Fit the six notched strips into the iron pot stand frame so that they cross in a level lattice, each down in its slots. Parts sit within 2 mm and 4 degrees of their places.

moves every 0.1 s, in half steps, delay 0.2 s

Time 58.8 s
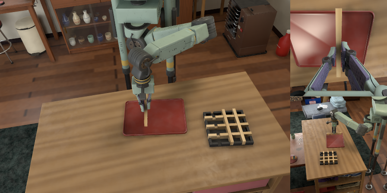C546 R488700432499600500400499501011e553651494

R616500469
R616500469
R614500468
R617500467
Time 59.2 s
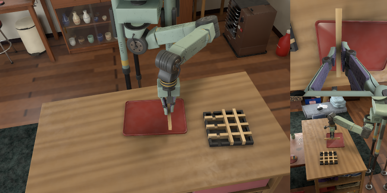C546 R513699425499600500400499500011e558655501

R617502467501498498500
R612508469
R606516468
R584522475
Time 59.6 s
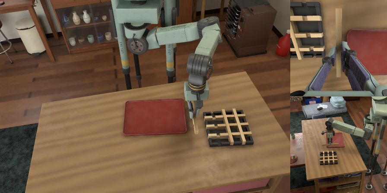C546 R538699418499600501400499500011e560658503

R557524483
R527518492
R508510498
hold
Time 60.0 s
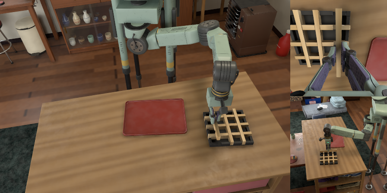C546 R556703413499600501400499500011e560662501

hold
hold
R499504497
R499512497
R498518499
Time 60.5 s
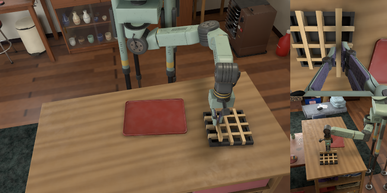C546 R557705413500600501400500500011e561662501

R500518500
R500518500
R500516500
R500510500
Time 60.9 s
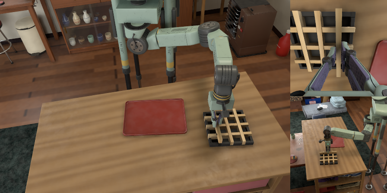C546 R557708412500600501400500500011e561664501

R500510500
hold
hold
hold
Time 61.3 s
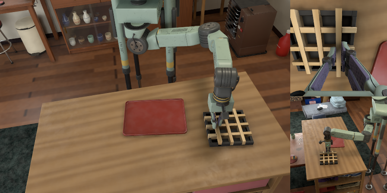C546 R557710413500600501400500500011e561665501

hold
R500500500500500500514
R500500500500500500507
hold
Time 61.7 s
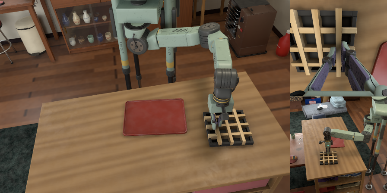C546 R557711412500600501400500500011e561665501

hold
R500498500
R500492500
R500488500500500500482
hold
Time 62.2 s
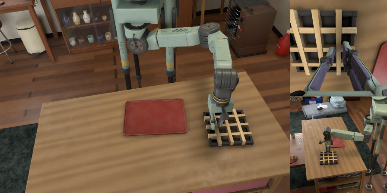C546 R557711412500600501400500500018e561665501

R500496500
hold
R500502500
R500512500
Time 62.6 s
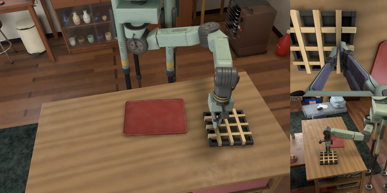C546 R557709412500600501400500500000e561664501

R500520500
R500514500
hold
hold
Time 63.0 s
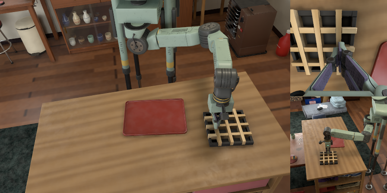C546 R557711412500600501400500500000e561665501

hold
R499490497500500500514
R500474496500500500540
R498442490500500500540
R500414484500500500540
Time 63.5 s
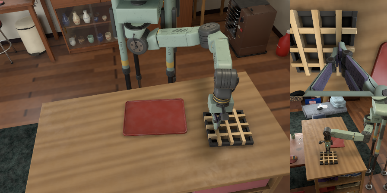C546 R557710412500600501400500500001e561665501

R500402482500500500538
R500406484
R499434488
R500458491
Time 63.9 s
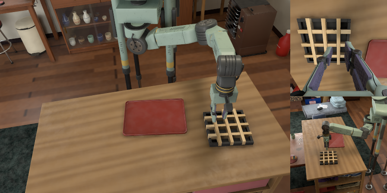C546 R557692409500600500400500500034e557657496

R500482496
hold
hold
hold
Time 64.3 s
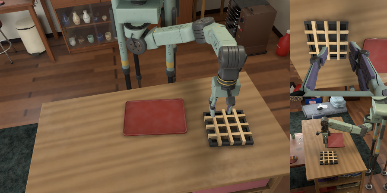C546 R557684407500600501400500500050e553652493

hold
hold
hold
hold
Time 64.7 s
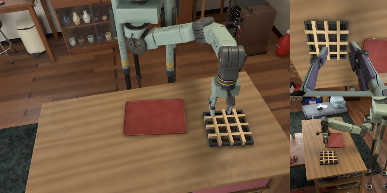C546 R557684408500600501400500500050e553652493

hold
hold
hold
hold
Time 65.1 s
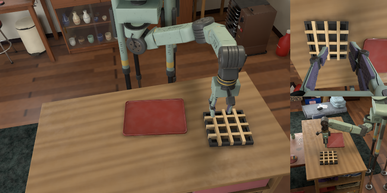C546 R557684408500600501400500500050e553652493

done
